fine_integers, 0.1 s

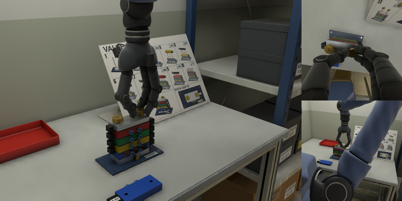R 630 -174 138, 0 0 -100, -6 -100 0, 14, tips 0 -19 176, 15 17 178, -15 18 178. Base. Camera 152 331 427, 61 -71 -36, -76 -65 0
63036,-17411,13827,-31394,913,-4,1400,0,-1888,17585,1517,1742,17811,-1517,1782,17772,0,0,0

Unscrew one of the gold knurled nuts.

62925,-17415,13904,-30830,-5968,22,9,0,-296,16904,1517,420,17339,-1517,626,17305,-3,-7,3
